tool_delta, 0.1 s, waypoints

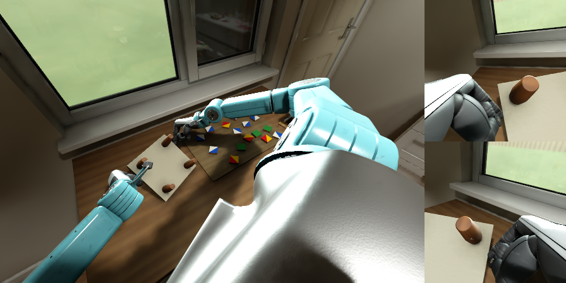R -146 507 473, -39 85 -37, -71 -2 71, 0, tips 21 44 80, 16 55 126, 6 44 74. L -259 510 305, 17 85 51, 94 2 -34, 0, tips 21 -44 80, 17 -51 125, 6 -43 74. Base. Head -57 47. Camera 1384, 0 73 69, 100 0 0

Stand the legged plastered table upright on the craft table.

R529476474504502502500t500500501i502489496m500500500 L521524465495501500500t501499500i501506499m500500500 B500500500 E502500
